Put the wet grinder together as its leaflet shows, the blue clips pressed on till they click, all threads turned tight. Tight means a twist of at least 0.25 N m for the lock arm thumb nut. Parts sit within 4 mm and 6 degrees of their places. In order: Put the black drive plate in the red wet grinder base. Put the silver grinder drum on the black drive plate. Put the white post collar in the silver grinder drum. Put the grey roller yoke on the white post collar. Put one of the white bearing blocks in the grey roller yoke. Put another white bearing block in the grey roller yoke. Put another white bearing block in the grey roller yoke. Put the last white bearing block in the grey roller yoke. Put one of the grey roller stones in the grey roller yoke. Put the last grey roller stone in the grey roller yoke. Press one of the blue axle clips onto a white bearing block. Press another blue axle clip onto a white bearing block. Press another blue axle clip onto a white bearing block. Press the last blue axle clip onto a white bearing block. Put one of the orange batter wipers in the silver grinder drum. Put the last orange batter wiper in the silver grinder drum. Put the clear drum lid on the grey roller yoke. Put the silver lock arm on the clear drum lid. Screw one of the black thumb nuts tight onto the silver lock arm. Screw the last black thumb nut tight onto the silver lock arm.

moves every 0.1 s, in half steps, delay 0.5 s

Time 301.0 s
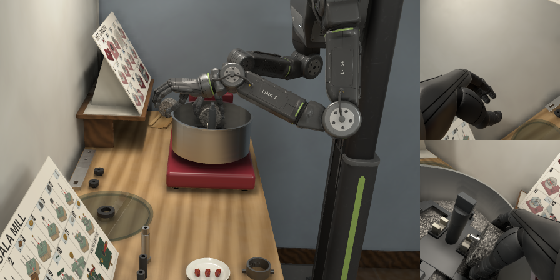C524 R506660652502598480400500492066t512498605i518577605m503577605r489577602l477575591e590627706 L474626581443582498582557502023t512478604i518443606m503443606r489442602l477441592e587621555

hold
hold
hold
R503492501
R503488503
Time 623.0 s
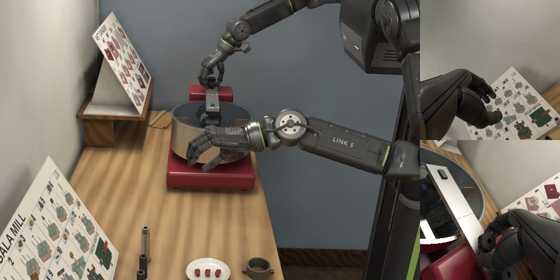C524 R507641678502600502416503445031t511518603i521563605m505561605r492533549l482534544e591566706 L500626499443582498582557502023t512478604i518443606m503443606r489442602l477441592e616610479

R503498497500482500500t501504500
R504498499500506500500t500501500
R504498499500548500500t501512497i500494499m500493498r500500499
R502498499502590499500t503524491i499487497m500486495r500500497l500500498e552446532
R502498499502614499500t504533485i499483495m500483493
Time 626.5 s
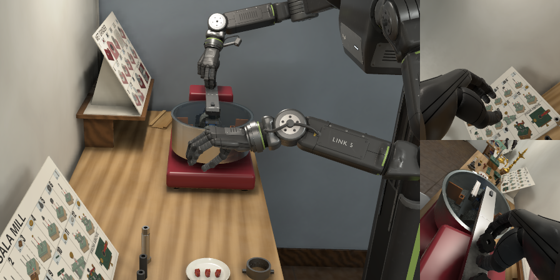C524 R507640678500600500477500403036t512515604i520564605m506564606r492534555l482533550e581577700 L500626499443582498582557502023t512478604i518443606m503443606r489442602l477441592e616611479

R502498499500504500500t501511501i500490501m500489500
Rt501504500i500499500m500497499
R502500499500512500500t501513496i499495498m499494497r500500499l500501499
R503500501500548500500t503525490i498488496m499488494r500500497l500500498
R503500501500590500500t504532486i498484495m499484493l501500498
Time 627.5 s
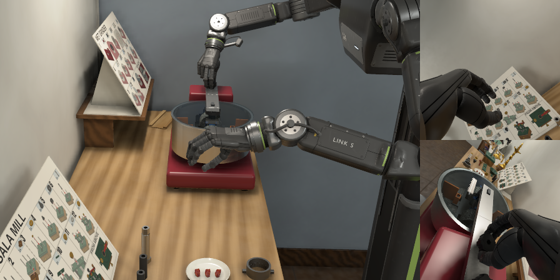C524 R507641678501600501448501415023t513523604i520560605m505558604r492534553l482533548e585574703 L500626499443582498582558502023t512478604i518443606m503443606r489442602l477441592e616611479

R503498495499608503500
R501498496499622504500t505531486r500501498l500501498
R499498498502636506500
R497496499502644506500
R497496499504622505500t503517495i498491498m499492497
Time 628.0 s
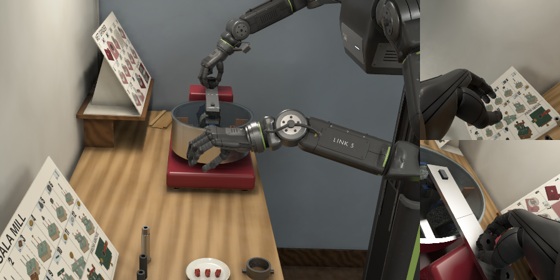C524 R507641678502600501403502477023t511523604i521559605m506558605r492534550l482533545e592564707 L500626499443582498582557502023t512478604i518443606m503443606r489442602l477441592e616611479

R498496501503576503500t500501500i500501500m500501500r500499501l500499501
R498498501503510501500t501500500i500502500
R501498502500442500500t502500500i500503500m501502500
R503498501500392500500t502501499i500503500m500502500
R504500501499366498500t502500499i500504500m500503500
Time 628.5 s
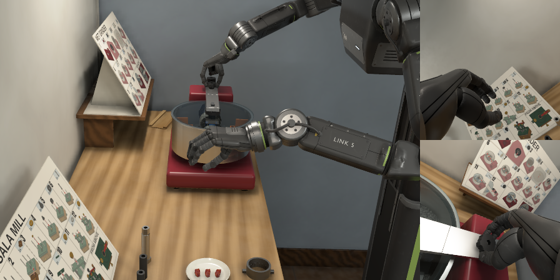C524 R507640677500600499421501561024t510521604i520558605m505557605r492534548l482534543e589576703 L500626499443582498582558502023t512478604i518443606m503443606r489442602l477441592e616611479

R504498501500364500500t501496500i500504500m500504500r500500502l500500501
R501496504499376503500t501495500i500502500l500500503
R499494504499390504500t501497500m500502500r500501504
R497494505499396504500t501499500
R497494503499394504500r500500503l500500501
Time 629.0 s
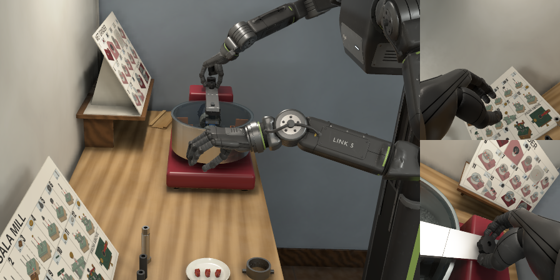C524 R507641677502600500403502524030t511519604i521562605m506560605r492533549l482533544e592570705 L500626499442582498582558502023t512478604i518443606m503443606r489442602l477441592e616611479

R497494499497388503500l500500501
R499494496494376502500r499500502l500500501
R500494494494372502500t500502500i499501500m500497500l501500503
R501494496496404501500t500508500m500492500r500500501
Rt500504500i499500500m500496500
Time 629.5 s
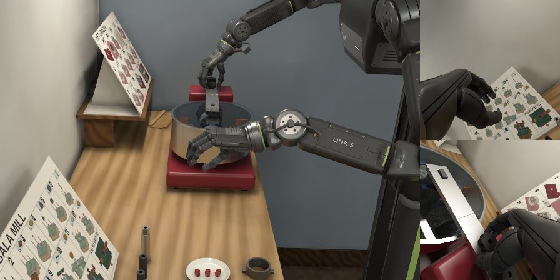C524 R507641678502600502416503446036t512515604i521564605m506564605r492534553l482533547e591566706 L500626499443582498582557502023t512478604i518443606m503443606r489442602l477441592e616611479

Rt501508499i500494500m500497499r500500499l500500499
R504498499502506499500t502518495i499488498m499493496r500500497l500500498
R504500501502548499500t502521493i499488498m499491496
R504500499500590500500t501516495i499492498m500493497l500500498e549448531
R504498499501614502500t503518494i499490498m500492497r500500498l501500498
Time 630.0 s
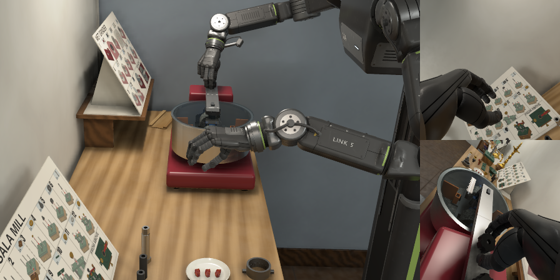C524 R507640678500600500474500404030t512519604i520565605m505559606r492534556l482533550e581577701 L500626499443582498582557502023t512478604i518443606m503443606r489442602l477441592e616611479

R504498499501620502500t503521493i499488498m500490497r500500498
R504500499499614503500t504526490i498486497m499488496r500500498l500500498
R503498497497606503500t504527489i498484496m500487495r500500498l500500498
R503498497497600503500t504531487i498481494m500483494r500500498
R501500496499604503500r500500498l500500498
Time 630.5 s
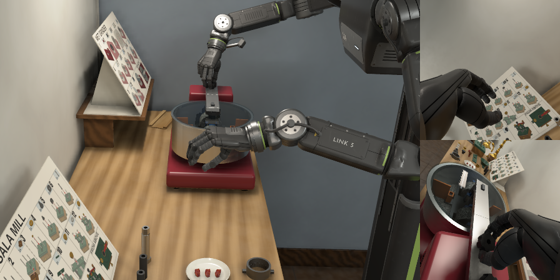C524 R507640678501600501441502419024t512523603i520561605m505559604r492534552l482533547e587571704 L500626499442582498582558502023t512478604i518443606m503443606r489442602l477441592e616610479

R499500498499618504500t506531487m499483494r500501498
R499498498502632506500
R498498501502642506500t509532486i496483495l500501499
R498498501502626506500t505519494i498491498m499491497
R498498501503582503500t500502500i500499500m501500500r500499500l500500501
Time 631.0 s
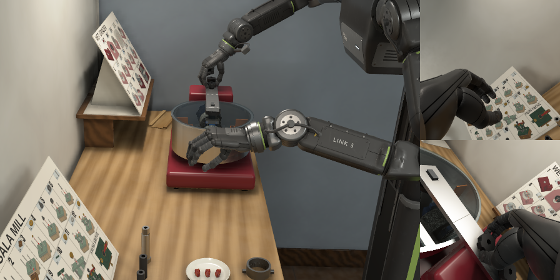C524 R507641678502600500401502483023t510523603i521559605m506558604r492533549l482533545e592564707 L500626499443582498582557502023t512478604i518443606m503443606r489442602l477441592e616610479

R498498501503518501500t499500500i501501500m501502500l500499501
R501500502502448499500t500500499i501502500m501502500
R503500501500396500500t501500499i501503500m500503500
R504500501499368498500t501500499i501504500m500503500
R505498503500362500500t500499500m500504500
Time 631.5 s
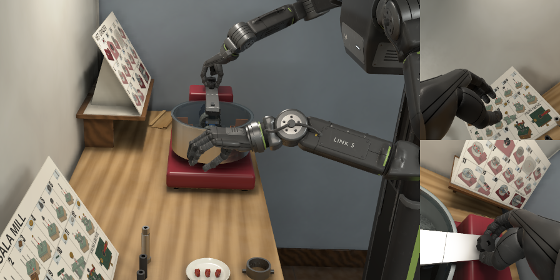C524 R507640677500600500424500565025t508520604i521558605m506558605r492534548l482534544e588577702 L500626499443582498582557502023t512478604i518443606m503443606r489442602l477441592e616610479

R503494503499374503500t500498500i500501500m500502500r500500501
R499494504499388504500
R497494503499394504500
R496494501499394503500
R497494499497388503500i499499500
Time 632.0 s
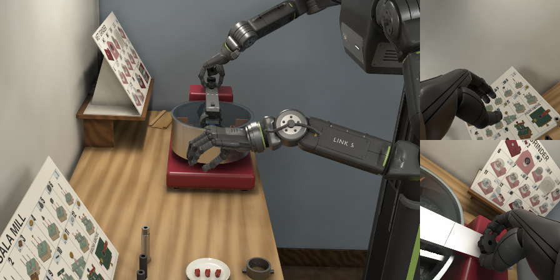C524 R507641677503600500400503507031t509518603i522562605m506562605r492533548l482533544e592567706 L500626499442582498582558502023t512478604i518443606m503443606r489442602l477441592e616610479

R499494496494378502500i499498500
R501494496494372502500t504501501i498500500m499498500r500500506l501500506
R501494496496400501500t504506501m499493500
Rt503504501i499499500m499496500
Rt502510498i499494499m500496498r499501501l500500501
